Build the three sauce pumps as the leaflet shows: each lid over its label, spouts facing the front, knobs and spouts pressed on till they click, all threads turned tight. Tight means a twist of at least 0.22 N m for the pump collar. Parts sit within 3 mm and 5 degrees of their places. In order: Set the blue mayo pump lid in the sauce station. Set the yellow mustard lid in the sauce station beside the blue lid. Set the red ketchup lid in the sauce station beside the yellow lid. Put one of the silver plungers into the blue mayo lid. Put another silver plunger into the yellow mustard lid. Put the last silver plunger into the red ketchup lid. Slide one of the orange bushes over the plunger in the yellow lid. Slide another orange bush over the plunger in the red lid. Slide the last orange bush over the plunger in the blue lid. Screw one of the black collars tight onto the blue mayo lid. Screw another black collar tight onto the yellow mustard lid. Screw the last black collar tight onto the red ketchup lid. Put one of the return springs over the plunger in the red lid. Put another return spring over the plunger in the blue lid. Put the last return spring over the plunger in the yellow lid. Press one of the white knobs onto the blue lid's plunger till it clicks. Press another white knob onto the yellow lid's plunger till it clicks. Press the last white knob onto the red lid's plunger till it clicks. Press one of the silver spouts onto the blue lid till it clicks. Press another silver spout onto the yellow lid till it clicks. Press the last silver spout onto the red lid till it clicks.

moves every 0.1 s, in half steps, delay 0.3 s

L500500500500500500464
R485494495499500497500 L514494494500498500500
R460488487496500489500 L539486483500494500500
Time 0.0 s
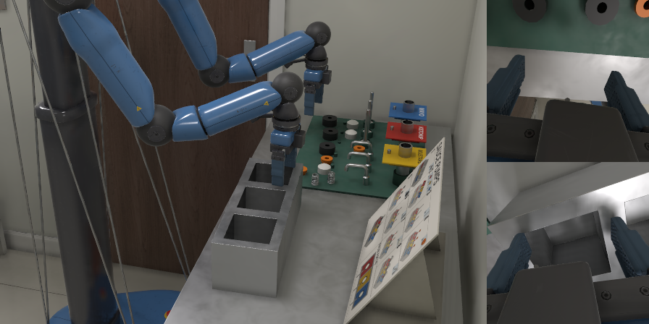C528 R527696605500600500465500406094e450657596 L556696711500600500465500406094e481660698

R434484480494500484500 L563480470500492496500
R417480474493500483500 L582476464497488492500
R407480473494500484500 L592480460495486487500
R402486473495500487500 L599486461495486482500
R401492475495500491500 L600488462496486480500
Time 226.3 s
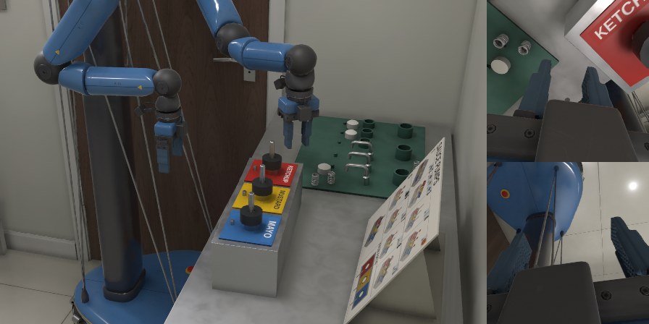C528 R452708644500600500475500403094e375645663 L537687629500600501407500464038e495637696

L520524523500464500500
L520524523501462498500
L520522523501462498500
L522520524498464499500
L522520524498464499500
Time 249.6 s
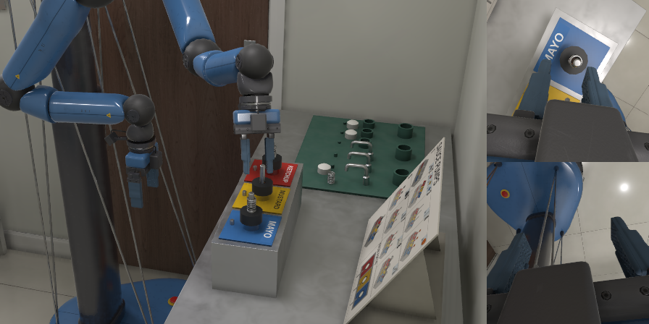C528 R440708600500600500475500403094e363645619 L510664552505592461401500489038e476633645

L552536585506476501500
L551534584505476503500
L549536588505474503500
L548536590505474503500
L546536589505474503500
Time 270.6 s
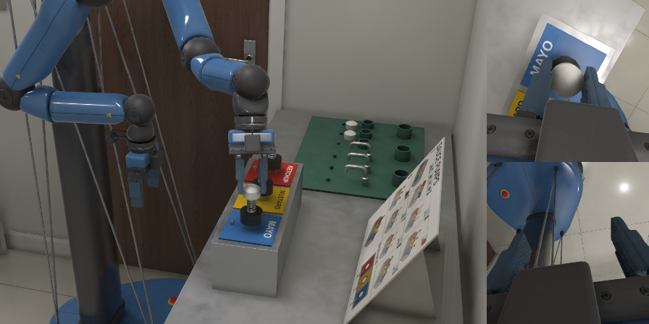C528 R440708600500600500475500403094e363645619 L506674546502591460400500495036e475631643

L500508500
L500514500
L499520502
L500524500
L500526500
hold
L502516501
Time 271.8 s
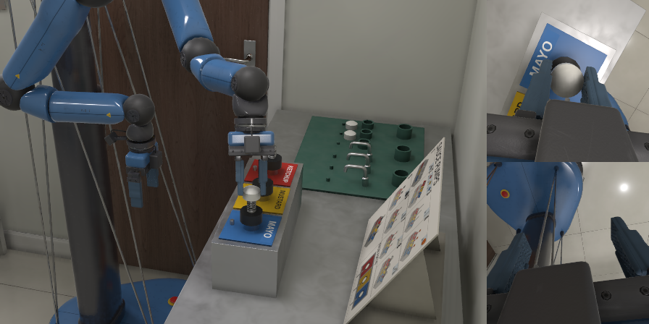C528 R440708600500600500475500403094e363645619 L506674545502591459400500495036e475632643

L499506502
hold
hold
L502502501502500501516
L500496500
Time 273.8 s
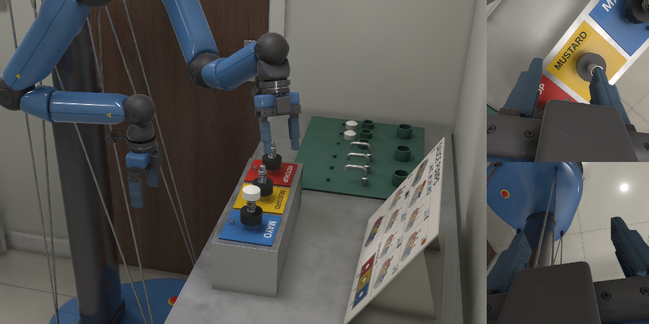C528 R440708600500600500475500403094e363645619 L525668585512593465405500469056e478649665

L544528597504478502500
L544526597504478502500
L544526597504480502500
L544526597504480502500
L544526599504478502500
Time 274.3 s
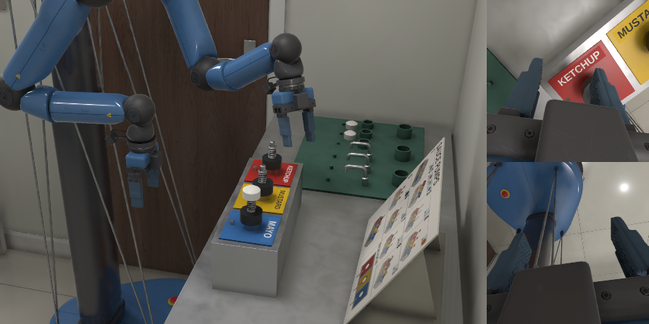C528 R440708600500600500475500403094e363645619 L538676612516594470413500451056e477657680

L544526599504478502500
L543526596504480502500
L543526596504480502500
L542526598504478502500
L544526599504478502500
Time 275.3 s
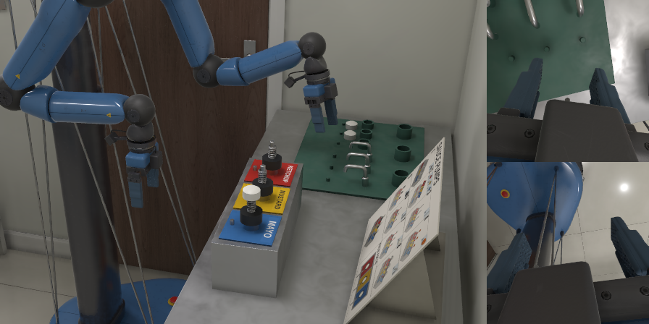C528 R440708600500600500475500403094e363645619 L562691666521596483439500421056e478661700

L540522597504480502500
L540524597501480503500
L542526598501480503500
L540530597504482502500
L541540591504482502500
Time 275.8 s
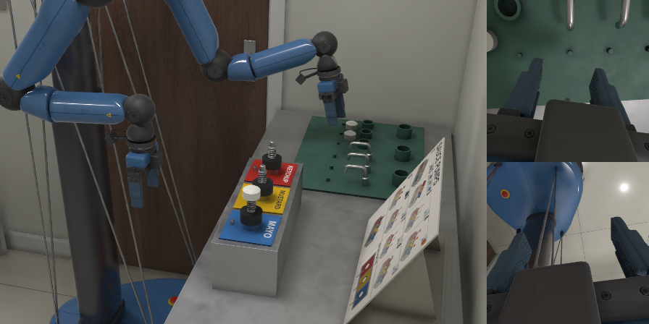C528 R440708600500600500475500403094e363645619 L572697690521597488454500411056e483659706

L539546581502484501500
L529546554502488501500
L519542529
L509526509500498500500
hold
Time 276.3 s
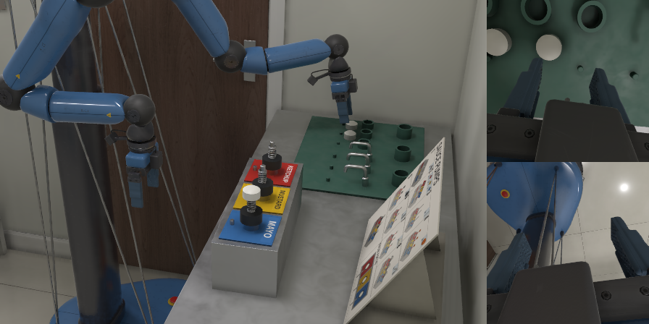C528 R440708600500600500475500403094e363645619 L585708719520598493472499404056e493654714

hold
hold
L500500500
hold
L504512502
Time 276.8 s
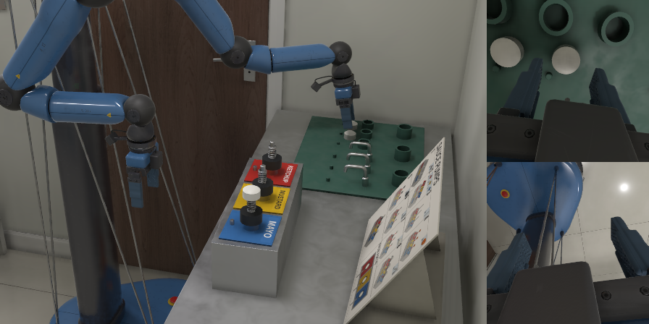C528 R440708600500600500475500403094e363645619 L587714722520598494474499403056e496652716

L508534502503498499500
L509546500
L510542498
L509530500498500499460
L503516499498500499460
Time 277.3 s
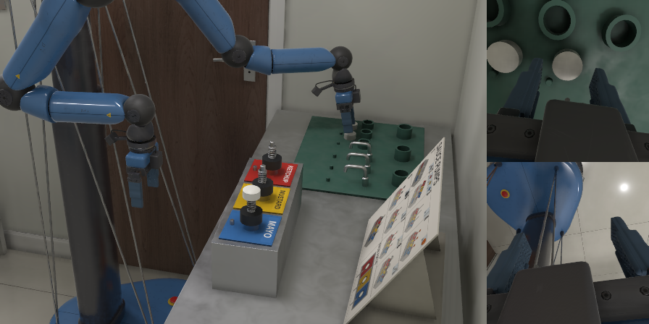C528 R440708600500600500475500403094e363645619 L588718723520598495475500403056e497652716

L500504500500500500460
hold
hold
L500500500500500500460
L500500500500500500490
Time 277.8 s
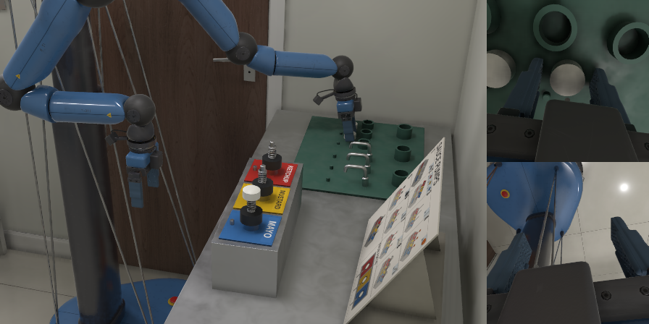C528 R440708600500600500475500403094e363645619 L590725722520598495475500403051e500650716

L500500500500500500490
L500500500500500500490
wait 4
L500484500
L499466497
L490450480500502500500
L480444459
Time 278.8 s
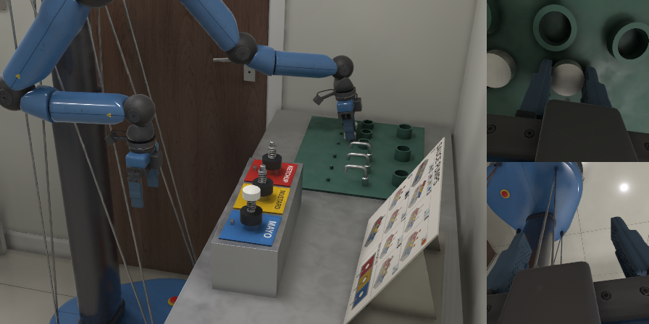C528 R440708600500600500475500403094e363645619 L590725722520598495475500403036e500650716

L467448435500502500500
L458456416500504500500
L455466405
L454472402499504502500
L454476402499506502500
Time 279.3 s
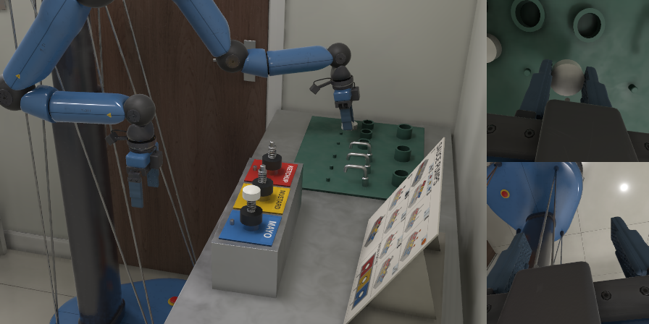C528 R440708600500600500475500403094e363645619 L584711712521598495474500404036e494654712

L454476402
L454474402498504499500
L454474402500506500500
L454474402499506502500
L454472402497504501500
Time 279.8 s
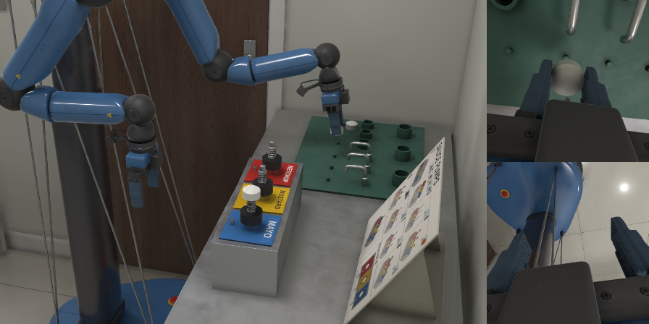C528 R440708600500600500475500403094e363645619 L572703685520598494470501405036e483659704

L455472405498504499500
L455472405500504500500
L455470405500504500500
L456470403498506499500
L456472403498506499500
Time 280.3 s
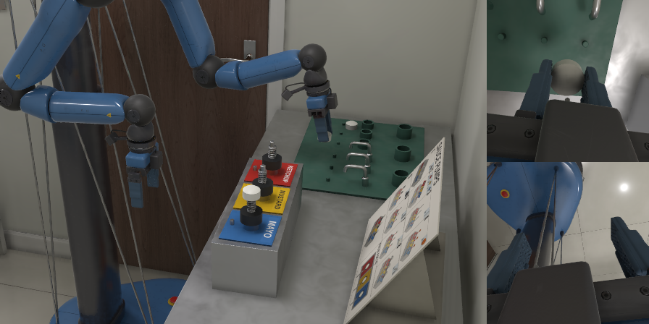C528 R440708600500600500475500403094e363645619 L560697661521598493466500406036e477661696

L456472403498504499500
L456470406499504497500
L456468408499504497500
L454464407498506499500
L450462410498506499500
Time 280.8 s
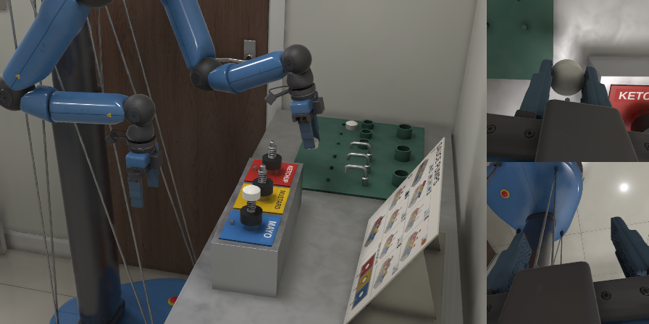C528 R440708600500600500475500403094e363645619 L546688632522597492462501407036e476659686

L451458412
L450454414499504502500
L447452417
L446452419499504502500
L446452419501506503500
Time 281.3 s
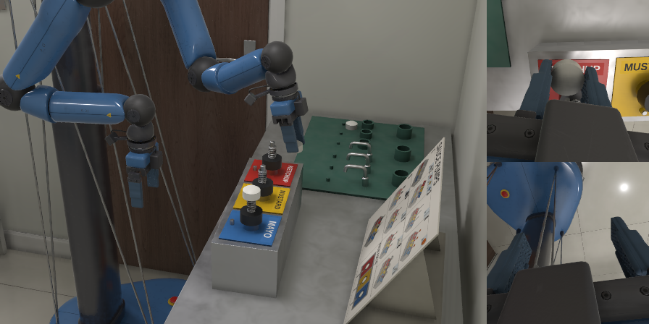C528 R440708600500600500475500403094e363645619 L533677607523597490458501409036e476654673

L445456420503506504500
L450474429500504504500
L456496443
L474520467499502502500
L492536489
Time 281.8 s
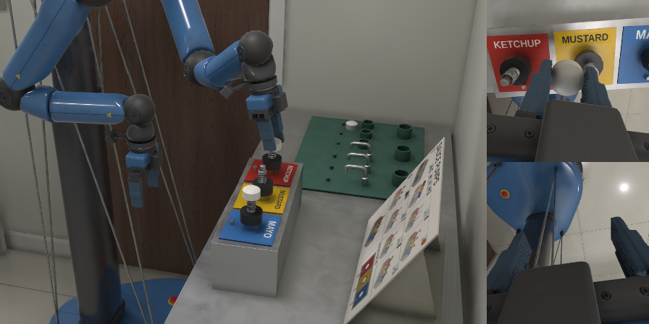C528 R440708600500600500475500403094e363645619 L519666586520597491455501411036e475644656

L498526499
hold
L500500500
hold
hold
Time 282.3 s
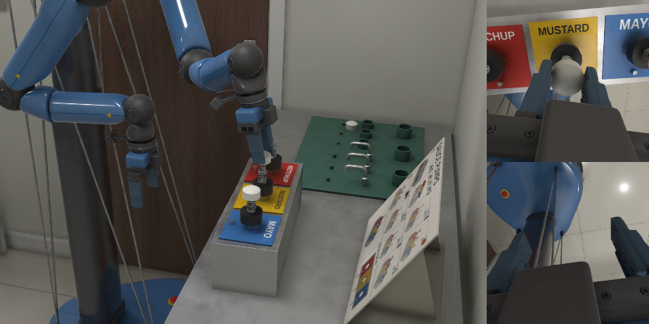C528 R440708600500600500475500403094e363645619 L513670578519598490454500411036e472642652

hold
L503502499
L504506500
L503510499
L500516500
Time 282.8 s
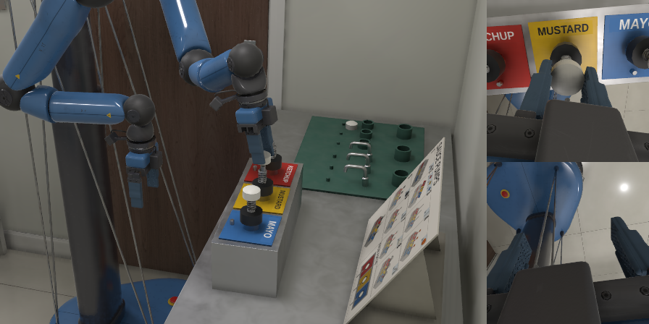C528 R440708600500600500475500403094e363645619 L513670578519598490453500411036e472642652

L500520500
L500518500
L500510500
hold
hold
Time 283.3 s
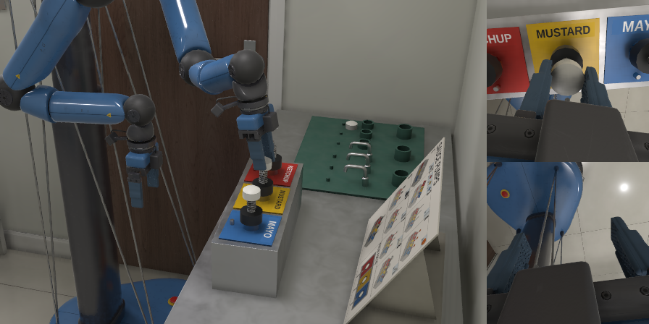C528 R440708600500600500475500403094e363645619 L514675578519598490454500411036e472643653

L500508500
L500514500
L500520500
L500524500502500501500
L502524501
hold
L502516501
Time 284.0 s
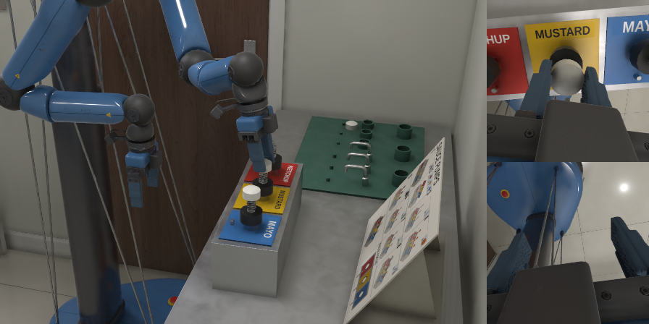C528 R440708601500600500475500403094e363645619 L514675578519598490454500411036e472643653

L502506501
L502498501
L500492500
L500496500
L499504502
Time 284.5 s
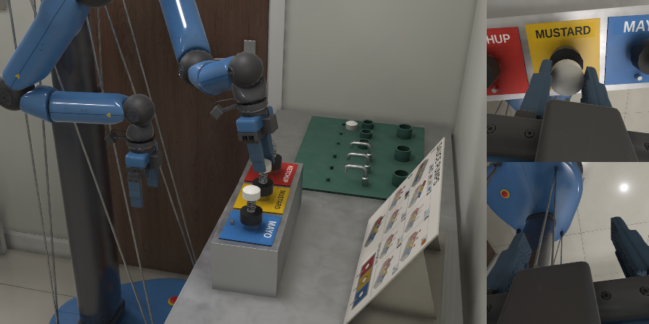C528 R440708600500600500475500403094e363645619 L514675578519598490454500411036e472643653

L499506502
hold
hold
hold
L500502500502500501516
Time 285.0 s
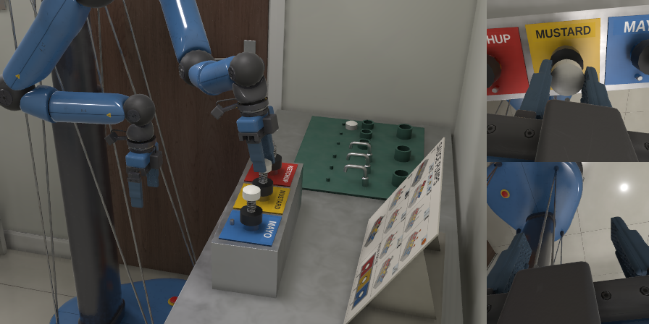C528 R440708600500600500475500403094e363645619 L514675578519598490454500411036e472643653

L500496500
L500472500500500500500
L501446503500500500516
L508444515499500497500
L519460534499498497500
